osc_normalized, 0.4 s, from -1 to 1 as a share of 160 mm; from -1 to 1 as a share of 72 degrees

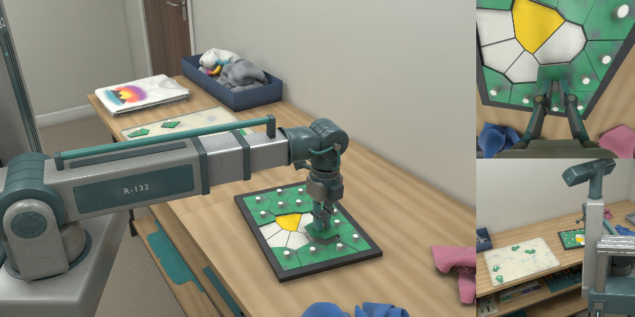R 613 197 52, 0 0 -100, 83 56 0, 12. Base. Camera 452 -683 743, -3 87 -50, 100 2 -3

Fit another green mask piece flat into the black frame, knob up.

[0.010, -0.006, -0.059, 0.000, 0.000, 0.000, 1.00, 0.000, 0.000, 0.000]
